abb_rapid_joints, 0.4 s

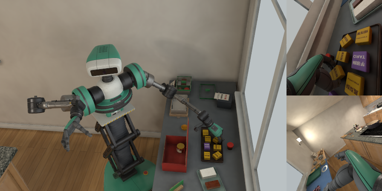R joints 5 115 27 118 54 -77 151, 495 -401 627, 95 3 -31, 5 -100 4, 96, tips 15 -12 123, 21 106 124, 4 106 125, -13 107 122, -28 104 102. L joints 25 44 -17 71 27 -53 6, 552 505 37, -4 29 -96, -99 -12 1, 35, tips 15 -22 124, 23 -72 125, 6 -72 125, -10 -40 59, -21 -40 53. Torso joints 372. Base. Camera 1446 -565 1607, -67 38 -64, 56 82 -10
T_ROB_R: MoveAbsJ [4.7,115.2,27.0,118.3,53.8,-77.4,151.1], vmax, fine, tool0;
T_ROB_R: g_MoveTo 96.0;
T_ROB_R: Set_thumb [15.0,-12.0,123.1];
T_ROB_R: Set_index [21.1,105.7,124.2];
T_ROB_R: Set_middle [4.0,106.3,125.3];
T_ROB_R: Set_ring [-12.5,106.7,121.6];
T_ROB_R: Set_little [-28.2,104.4,102.2];
T_ROB_L: MoveAbsJ [24.8,44.4,-17.2,70.6,26.5,-52.8,6.3], vmax, fine, tool0;
T_ROB_L: g_MoveTo 35.0;
T_ROB_L: Set_thumb [15.1,-21.9,124.4];
T_ROB_L: Set_index [23.4,-71.8,125.4];
T_ROB_L: Set_middle [6.2,-72.1,125.2];
T_ROB_L: Set_ring [-9.6,-40.0,59.0];
T_ROB_L: Set_little [-21.3,-39.9,53.5];
Set_torso [372.4];
Set_base [0.0,0.0,0.0];

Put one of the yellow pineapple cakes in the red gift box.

T_ROB_R: MoveAbsJ [4.9,115.2,27.0,118.4,53.8,-77.5,151.1], vmax, fine, tool0;
T_ROB_L: MoveAbsJ [17.5,55.5,-9.4,83.0,42.5,-58.3,-1.4], vmax, fine, tool0;
T_ROB_L: g_MoveTo 20.0;
T_ROB_L: Set_thumb [16.0,-32.7,122.3];
T_ROB_L: Set_index [22.8,-65.7,124.3];
T_ROB_L: Set_middle [6.1,-67.2,124.0];
T_ROB_L: Set_ring [-9.6,-41.0,56.9];
T_ROB_L: Set_little [-21.3,-40.9,51.5];
Set_base [0.0,-0.1,0.0];
